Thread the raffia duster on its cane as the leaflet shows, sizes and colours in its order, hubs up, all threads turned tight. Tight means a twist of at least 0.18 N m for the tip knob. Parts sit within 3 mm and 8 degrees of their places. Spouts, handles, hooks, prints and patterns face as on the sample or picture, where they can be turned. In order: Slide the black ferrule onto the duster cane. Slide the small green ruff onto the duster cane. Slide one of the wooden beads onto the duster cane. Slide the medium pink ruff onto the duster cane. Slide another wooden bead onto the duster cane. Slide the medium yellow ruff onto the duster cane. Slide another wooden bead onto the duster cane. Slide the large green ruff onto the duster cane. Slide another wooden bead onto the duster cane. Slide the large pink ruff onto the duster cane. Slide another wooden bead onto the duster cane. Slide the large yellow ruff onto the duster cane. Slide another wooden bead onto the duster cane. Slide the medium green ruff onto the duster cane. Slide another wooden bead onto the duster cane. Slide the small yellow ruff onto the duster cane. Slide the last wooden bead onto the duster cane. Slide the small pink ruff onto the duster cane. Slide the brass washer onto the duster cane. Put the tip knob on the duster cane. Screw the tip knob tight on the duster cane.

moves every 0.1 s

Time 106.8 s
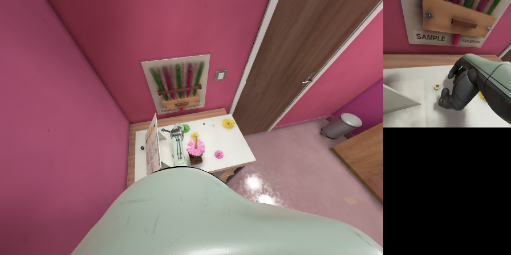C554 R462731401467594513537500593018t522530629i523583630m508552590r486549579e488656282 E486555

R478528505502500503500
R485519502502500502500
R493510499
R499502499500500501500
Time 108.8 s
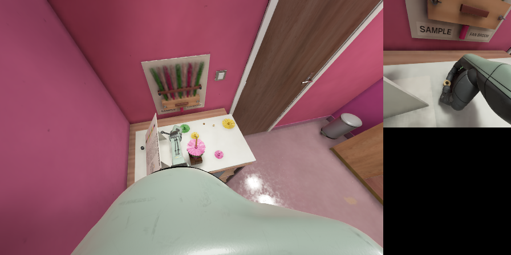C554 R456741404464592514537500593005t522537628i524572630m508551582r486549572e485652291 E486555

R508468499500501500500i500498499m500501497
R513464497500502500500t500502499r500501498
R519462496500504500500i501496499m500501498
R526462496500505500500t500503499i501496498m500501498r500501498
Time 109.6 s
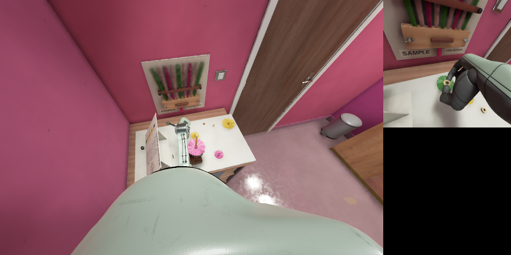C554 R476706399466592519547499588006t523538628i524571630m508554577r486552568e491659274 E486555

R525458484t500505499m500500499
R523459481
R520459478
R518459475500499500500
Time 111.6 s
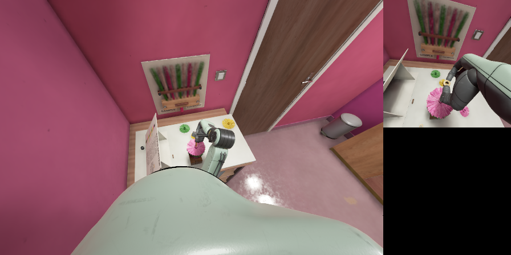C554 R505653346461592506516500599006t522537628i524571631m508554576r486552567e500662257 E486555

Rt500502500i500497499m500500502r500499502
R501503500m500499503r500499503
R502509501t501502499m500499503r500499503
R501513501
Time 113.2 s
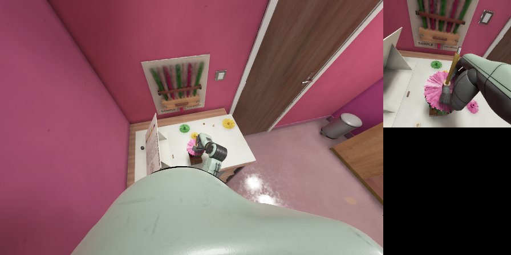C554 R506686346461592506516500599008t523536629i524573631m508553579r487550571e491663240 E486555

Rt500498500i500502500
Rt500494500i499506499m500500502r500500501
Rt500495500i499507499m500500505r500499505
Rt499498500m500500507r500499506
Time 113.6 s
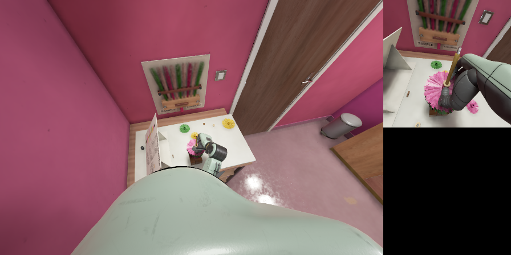C554 R506686346461592506516500599017t523530629i523579630m508553583r487549574e491663240 E486555

R504499499m500500507r500499506
R515495498t500499500i500503500
R525489492t500499500m500500503r499499502
R529483480
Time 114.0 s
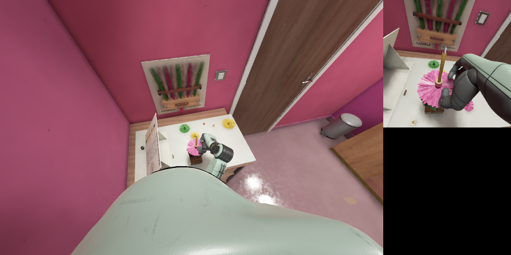C554 R514683343461592506516500599019t522530629i523583630m508552589r487548579e492663241 E486555

R529480469r500500501
R524478460
R519478457
R517479457
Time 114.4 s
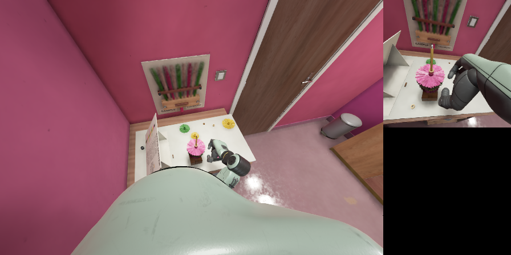C554 R524673326461592507516499599019t522530629i523583630m508552589r487549579e489663241 E486555

R516481460
R513485469
R508490480
R503496491
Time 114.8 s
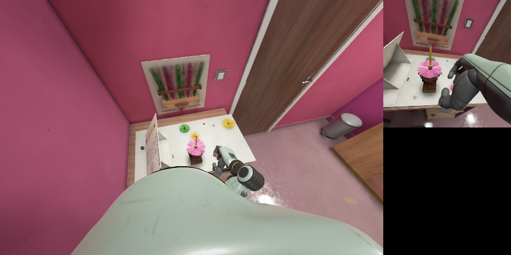C554 R528667314461592507516499599019t522530629i523583630m508552589r487549579e488663242 E486555

R500499498499499500500
hold
hold
B500500501
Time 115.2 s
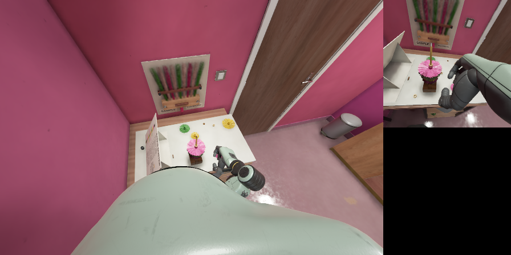C554 R528667314462592506516500599019t522530629i523583630m508552589r487549579e489663242 E486555

B500500504
B500500510
R500500500 B500500517
B500500522
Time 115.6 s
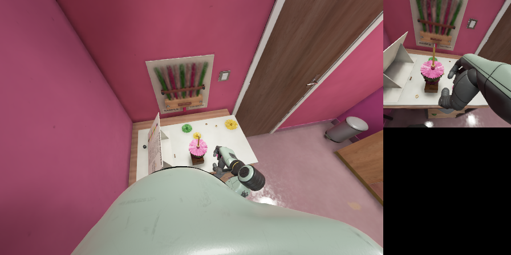C554 R528667314461592506515500599019t522530629i523583630m508552589r487549579e489663242 E486555

B500500528
R499500500 B500500533
B500500538
B500500542
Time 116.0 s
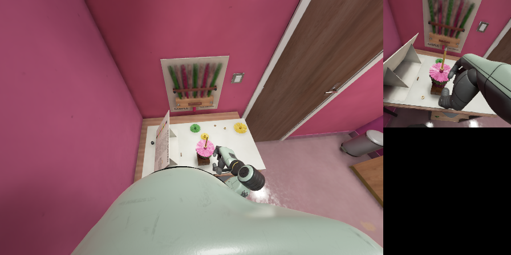C554 R528667314461592506515500599019t522530629i523583630m508552589r487549579e489663242 E486555

B500500547
B500500551
B500500555
B500500558
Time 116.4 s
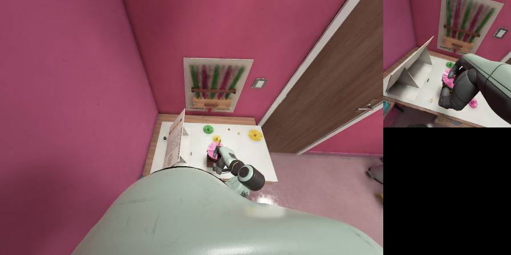C554 R528667314461592506515500599019t522530629i523583630m508552589r487549579e489663242 E486555

R500500500500499500500 B500500561
B500500563
B500500566
B500500568
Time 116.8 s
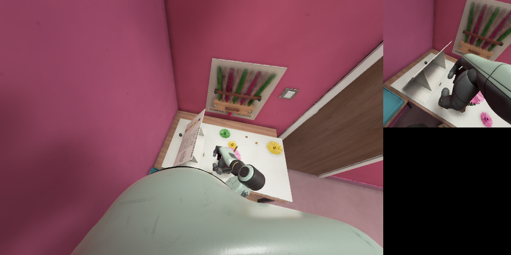C554 R528667314461592506515500599019t522530629i523583630m508552589r487549579e489663242 E486555

R499500500 B500500568
B500500568
B500500568
B500500567
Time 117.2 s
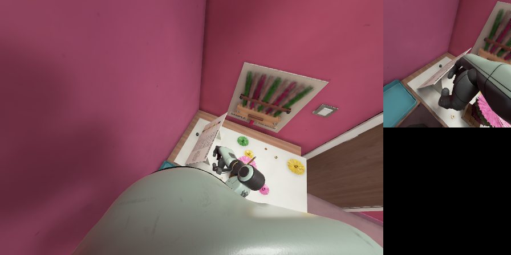C554 R528667314461592506515500599019t522530629i523583630m508552589r487549579e489663243 E486555

B500500566
B500500565
B500500563
B500500561
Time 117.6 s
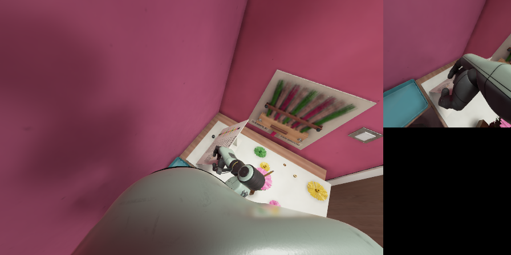C554 R528667314461592506515500599019t522530629i523583630m508552589r487549579e489663242 E486555

B500500558
B500500554
B500500549
R501500500 B500500545
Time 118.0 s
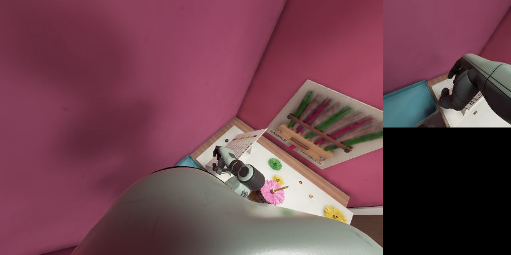C554 R528667314461592506515500599019t522530629i523583630m508552589r487549579e489663242 E486555

B500500541
B500500537
B500500531
B500500526
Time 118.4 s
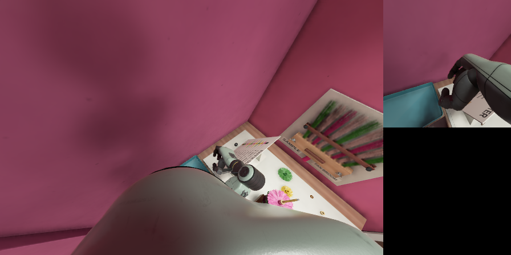C554 R528667314461592506515500599019t522530629i523583630m508552589r487549579e489663242 E486555

B500500520
B500500515
R501500499500501500500 B500500509
hold
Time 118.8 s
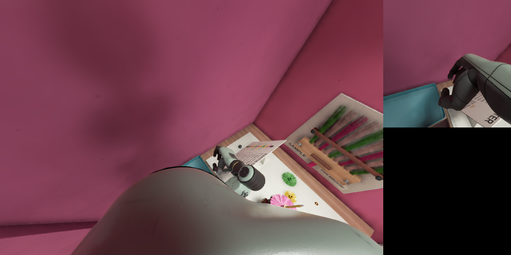C554 R528667313462592506515500599019t522530629i523583630m508552589r487549579e489663242 E486555

R500500500 B495500504
B488500510
B480500517
B472499524
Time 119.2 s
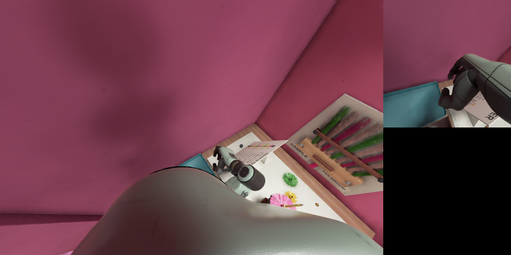C555 R528668313462592506515500599019t522530629i523583630m508552589r487549579e489663241 E486555

B465499531
R500499498 B459499536
B454498540
R500500500 B449498545
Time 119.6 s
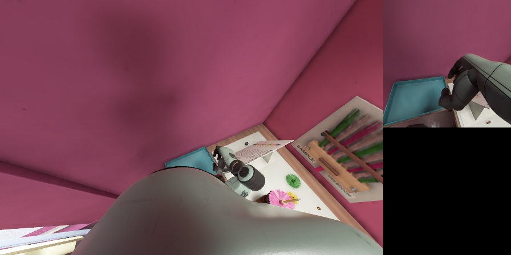C554 R528667313462592506515500599019t522530629i523583630m508552589r487549579e489663242 E486555

B444498548
B441497551
B440497553
B438497552
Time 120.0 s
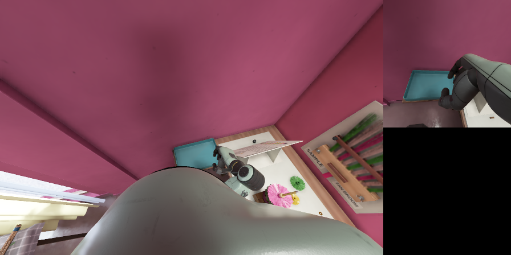C554 R528667314462592506515500599019t522530629i523583630m508552589r487549579e489663246 E486555

B439497552
B440497552
R500500500 B442497550
B445497547
